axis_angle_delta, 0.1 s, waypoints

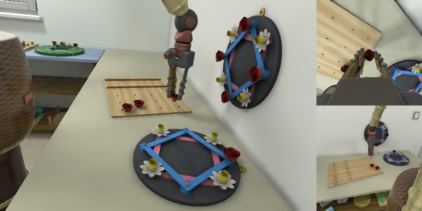R 729 74 867, 0 0 -100, 66 -75 0, 31. Base. Camera 513 -656 1161, 18 89 -42, 98 -15 10

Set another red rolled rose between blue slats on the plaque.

position: -1.1 -7.4 2.2; rotation: -0.11 -0.22 0.97 0.4; gripper: 2.9
base: 0.0 0.0 0.0
